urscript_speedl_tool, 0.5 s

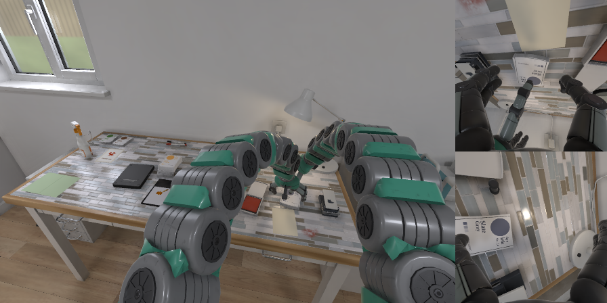R 311 613 783, -15 86 48, 37 -40 84, 126, tips 0 -101 126, 12 102 129, -12 102 129. L 257 627 660, 27 92 30, -91 14 39, 100, tips 0 59 146, 12 -58 147, -12 -58 147. Camera 713, 0 53 85, 100 0 0

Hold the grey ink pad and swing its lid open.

speedl(in_tool([-0.010, -0.027, 0.013, 0.10, -0.01, 0.02]), a=5) # right
rq_move(0) # right
set_thumb([0.000, 0.000, 0.000]) # right
set_index([0.000, 0.000, 0.000]) # right
set_middle([0.000, 0.000, 0.000]) # right
speedl(in_tool([-0.007, -0.014, 0.020, 0.00, 0.01, 0.02]), a=5) # left
rq_move(53) # left
set_thumb([0.000, 0.000, 0.000]) # left
set_index([0.000, 0.000, 0.000]) # left
set_middle([0.000, 0.000, 0.000]) # left
